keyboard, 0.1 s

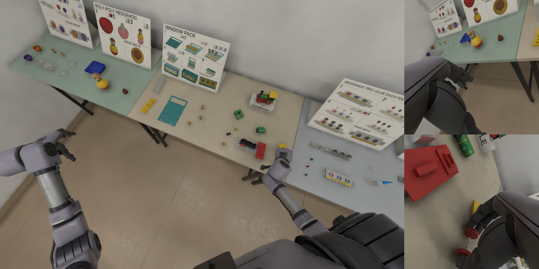R 445 863 187, 49 87 -11, 23 -1 97, 42, tips 15 17 124, 23 73 126, 5 74 125, -11 40 66, -27 38 59. L -553 632 193, 0 100 0, 36 0 -93, 96, tips 15 12 123, 26 -105 124, 5 -106 125, -16 -106 122, -40 -102 103. Base. Camera 882, 0 93 36, 100 0 0

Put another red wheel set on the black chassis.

R> x18 thumb 2 13 -6 index 0 -6 -2 middle 0 -6 -3 ring 0 0 -1
